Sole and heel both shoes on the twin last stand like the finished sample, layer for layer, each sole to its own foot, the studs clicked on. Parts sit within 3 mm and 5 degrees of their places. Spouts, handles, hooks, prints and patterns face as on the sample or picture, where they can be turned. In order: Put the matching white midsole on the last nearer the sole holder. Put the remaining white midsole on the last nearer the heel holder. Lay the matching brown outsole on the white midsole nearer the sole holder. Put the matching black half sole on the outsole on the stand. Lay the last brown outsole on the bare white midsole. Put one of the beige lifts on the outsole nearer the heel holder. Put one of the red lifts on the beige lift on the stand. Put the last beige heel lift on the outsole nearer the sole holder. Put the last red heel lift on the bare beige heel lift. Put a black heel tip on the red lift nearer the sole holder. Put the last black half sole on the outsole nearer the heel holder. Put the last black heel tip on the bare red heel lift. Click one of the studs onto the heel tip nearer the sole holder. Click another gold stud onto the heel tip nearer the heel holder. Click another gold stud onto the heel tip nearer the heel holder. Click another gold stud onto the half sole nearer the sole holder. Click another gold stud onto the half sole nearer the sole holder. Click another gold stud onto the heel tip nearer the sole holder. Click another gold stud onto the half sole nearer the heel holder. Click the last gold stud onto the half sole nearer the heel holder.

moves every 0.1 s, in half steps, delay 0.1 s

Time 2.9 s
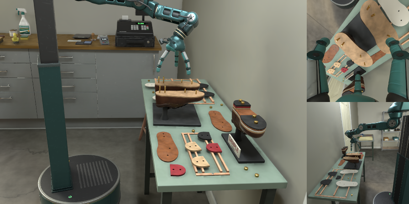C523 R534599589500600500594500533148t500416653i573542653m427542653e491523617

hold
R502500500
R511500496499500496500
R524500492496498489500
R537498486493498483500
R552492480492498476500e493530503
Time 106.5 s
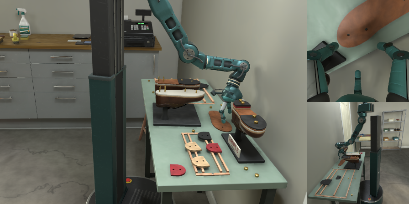C523 R607650564519598498583484553109t500437653i554531652m446531653e547575574

R494502499497474508500
R494502499496470510500
R494502499497480508500
hold
hold
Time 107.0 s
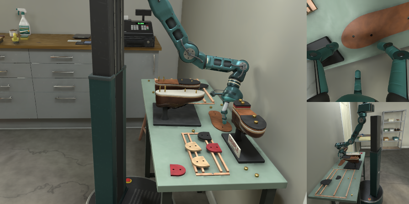C523 R606651564513599499571491570109t500437653i554531652m446531653e547575575

R496500501497486504500
R491500503497470508500
R489502504499462508500
R488502502499462508500
R486502502499462508500
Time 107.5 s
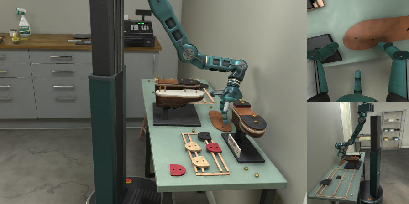C523 R604651564509600500558495582109t500437653i554531652m446531653e545576576

R487502504499462508500
R487502504499462506500
R487502504499462506500
R487502504499464504500
R487504504500462502500
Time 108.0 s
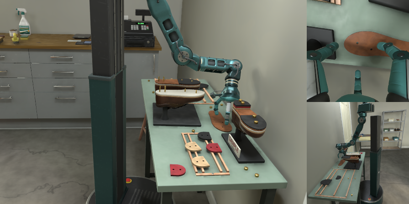C523 R601651565502600500526499596109t500437653i554531652m446531653e540579577

R485504504500464502500
R488502502500466502500
R489502502500474502500
R492502501500482500500
R498502502500490500500
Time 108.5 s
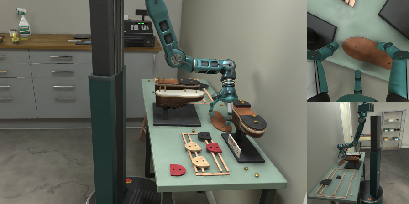C523 R598652566500600500498500600109t500437653i554531652m446531653e532582577

hold
R500500500
hold
R500502500
R500514500
R502524498500498498500
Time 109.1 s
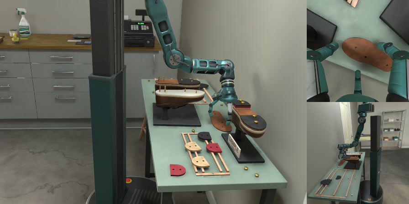C523 R597652566500600500491500600109t500437653i554531652m446531653e531583577

R502534498
R502538498
R502532500
R502522500
R500512500
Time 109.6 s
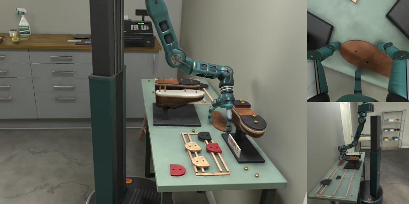C523 R597661566500600501491500600109t500437653i554531652m446531653e533582577

hold
hold
Rt500505500i498499500m502499500
Rt500510500i493496500m507496500
Rt500513500i490494500m510494500
Rt500509500i490494500m510494500
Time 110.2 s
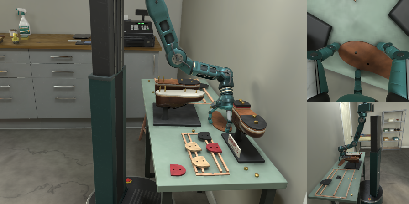C523 R597662566501600500490500600103t500442653i552530652m448530653e533582577

Rt500495500i499499500m501500500
Rt500497500i495497500m504498500
Rt500501499i491495499m508495499
R500498500t500507499i489494499m511494499
R500492500
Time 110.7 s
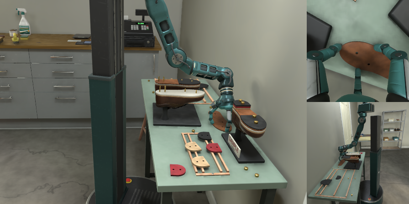C523 R597662566501600500491500600091t500446652i547527652m453527653e533582577

R500482500
R500476500
R500472500
R500478500
hold
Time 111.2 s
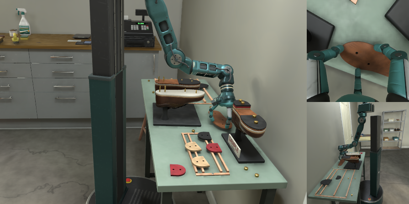C523 R597657566501600500490500600088t500451652i547527652m454527653e532582577

hold
R502490502500496500500 B500500500
R501478504500492498500t500498500i492495499m508496499
R501468504499486494500t500492501i499500500m501500500
R501464504499484492500t500487501i506504500m494504500
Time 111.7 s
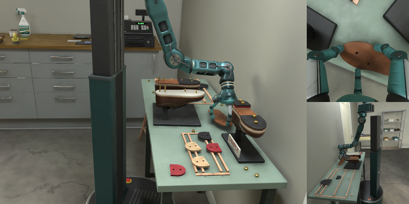C523 R598654566501600500488500599088t500451652i547527652m454527653e530583577

R502468502499488492500t500488501i508505500m492505500
R500480502499492496500
R500492500498494498500
hold
R500500500
